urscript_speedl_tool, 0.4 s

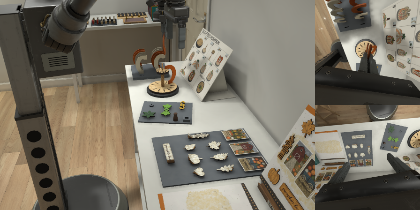R 55 341 1092, 0 100 0, -29 0 96, 110. L 26 496 1686, 0 100 0, 97 0 -25, 3. Base. Camera 783, -1 48 88, 100 2 0

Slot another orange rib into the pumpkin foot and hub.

speedl(in_tool([0.000, 0.000, 0.000, 0.00, 0.00, 0.00]), a=5) # right
rq_move(0) # right
speedl(in_tool([-0.134, 0.066, 0.000, -0.01, 0.00, -1.78]), a=5) # left
rq_move(254) # left
set_base([0.000, 0.000, 0.000])
